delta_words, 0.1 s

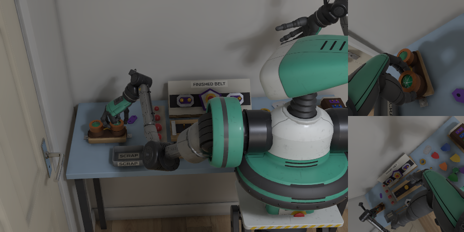R 369 706 1323, -91 41 6, 36 73 58, 96, tips 15 -12 123, 21 106 124, 4 106 125, -13 107 122, -28 104 102. L -222 1097 1324, -1 100 1, 97 0 23, 49, tips 15 -14 124, 24 -78 126, 6 -78 125, -10 -42 56, -22 -42 51. Base. Camera 1171, 0 63 78, 100 0 0

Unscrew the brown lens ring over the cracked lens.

R right 0 tipaway 0 L right 1 up 2 away 1 tipnear 1 ccw 21 close 15t501491499i499506499m500505499r500500500l500500500 B500500500
